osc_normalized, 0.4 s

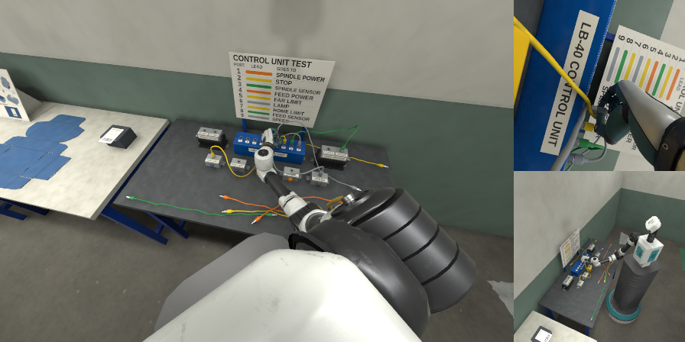R 522 -481 118, 6 -94 -34, 99 2 14, 2, tips 13 35 105, 18 58 108, 7 45 62, -10 43 56, -22 42 51. Base. Head -33 55. Camera 52 -43 730, 48 -31 -82, -54 -84 0

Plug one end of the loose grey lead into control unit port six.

[0.003, -0.001, -0.015, 0.012, -0.008, 0.003, 1.00, 0.000, 0.000, 0.000, 0.000, 0.000, 0.000, 0.000, 0.000, 0.000, 0.000, 0.000, 0.000, 0.000, 0.000, 0.000, 0.000, 0.000, 0.000, 0.000, 0.000]
